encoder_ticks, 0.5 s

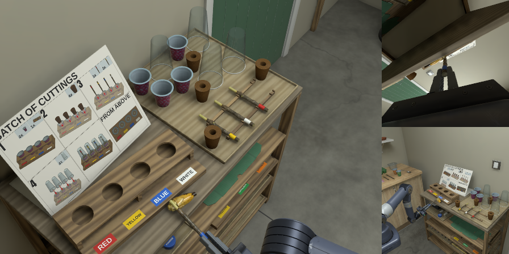R joints -26 85 92 23 -100 -168, 592 164 -1, 97 4 22, -9 97 22, 12. Torso joints 492. Base. Camera 273 550 1139, 43 -43 -79, -70 -71 1
1752,3017,3089,2312,913,135,12,492,0,0,2048

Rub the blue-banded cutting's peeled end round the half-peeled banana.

1749,3017,3088,2318,914,381,0,492,0,0,2048
